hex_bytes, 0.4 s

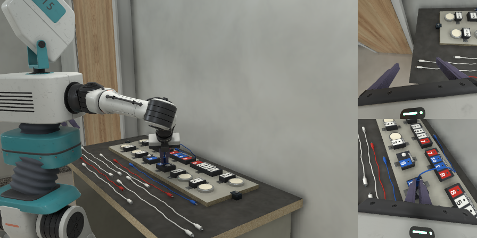R -78 494 1448, -5 79 61, 100 0 8, 10. L -612 410 1819, 40 82 42, 73 0 -68, 128. Base. Camera 554, -1 21 98, 100 3 0

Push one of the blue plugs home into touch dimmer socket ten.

81C7FF7EC800800800FF3800800800800800800000800800800
